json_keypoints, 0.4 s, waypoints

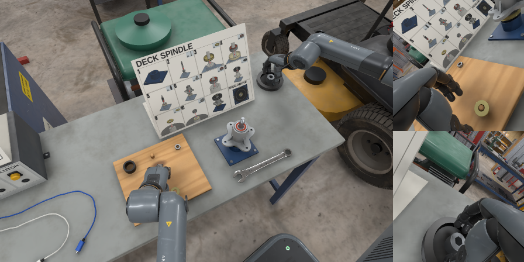R 710 -340 31, 2 4 -100, 95 -32 1, 50, tips 17 14 124, 27 80 125, 6 80 124, -13 40 67. L 559 283 57, 2 -2 -100, -82 57 -3, 55, tips 17 -11 124, 27 -82 125, 6 -82 125, -13 -40 67. Base. Camera 280 351 822, 43 -30 -85, -59 -81 -1
{"right": {"points": [707.5, -344.6, 151.4, 677.0, -328.4, 31.3, 743.0, -350.8, 31.7], "thumb": [17.1, 13.7, 123.7], "index": [26.5, 79.8, 124.6], "middle": [5.6, 79.9, 124.4], "ring": [-13.1, 40.1, 67.2]}, "left": {"points": [557.4, 286.1, 177.4, 528.6, 304.4, 56.4, 590.0, 262.1, 58.4], "thumb": [16.5, -11.1, 123.8], "index": [26.8, -82.0, 124.7], "middle": [5.6, -82.4, 124.8], "ring": [-13.1, -40.0, 66.7]}, "base": [0.0, 0.0, 0.000]}

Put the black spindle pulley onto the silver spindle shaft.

{"right": {"points": [707.3, -344.7, 151.7, 683.1, -330.5, 31.6, 736.7, -348.8, 32.0], "thumb": [17.1, 20.4, 123.8], "index": [26.3, 72.4, 124.7], "middle": [5.6, 72.4, 124.4], "ring": [-13.1, 40.3, 67.6]}, "left": {"points": [557.2, 286.2, 177.3, 528.6, 304.3, 56.4, 589.7, 262.3, 58.4], "thumb": [16.7, -12.0, 123.7], "index": [26.9, -82.2, 124.7], "middle": [5.6, -82.5, 124.8], "ring": [-13.3, -39.8, 66.3]}}
